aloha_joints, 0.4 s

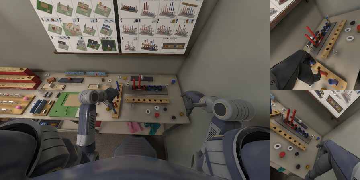R joints 96 20 -71 142 32 -107 1, 329 -273 231, 0 0 -100, 100 0 0, 72, tips 15 -12 123, 15 106 124, 6 43 74, -10 40 67, -22 39 60. L joints -43 -3 44 121 21 -86 -26, 394 153 128, 1 0 -100, -87 50 -1, 21, tips 15 -21 124, 15 -72 125, 6 -43 74, -10 -40 66, -21 -40 59. Torso joints 651. Base. Camera 102 3 700, 56 2 -83, 3 -100 0
[-0.743, -0.060, 0.776, 2.116, 0.360, -1.492, -0.460, 0.22, 0.015, -0.021, 0.124, 0.015, -0.072, 0.125, 0.006, -0.043, 0.074, -0.010, -0.040, 0.066, -0.021, -0.040, 0.059, 1.668, 0.346, -1.233, 2.472, 0.557, -1.865, 0.018, 0.75, 0.015, -0.012, 0.123, 0.015, 0.106, 0.124, 0.006, 0.043, 0.074, -0.010, 0.040, 0.067, -0.022, 0.039, 0.060, 0.651, 0.000, 0.000, 0.000]

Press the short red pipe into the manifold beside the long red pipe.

[-0.730, -0.092, 0.784, 2.102, 0.391, -1.461, -0.480, 0.22, 0.015, -0.022, 0.124, 0.015, -0.072, 0.126, 0.006, -0.043, 0.074, -0.010, -0.040, 0.066, -0.021, -0.040, 0.059, 1.667, 0.346, -1.234, 2.473, 0.556, -1.865, 0.018, 0.74, 0.015, -0.012, 0.123, 0.016, 0.106, 0.124, 0.006, 0.043, 0.074, -0.010, 0.040, 0.066, -0.021, 0.039, 0.060, 0.651, 0.000, 0.000, 0.000]
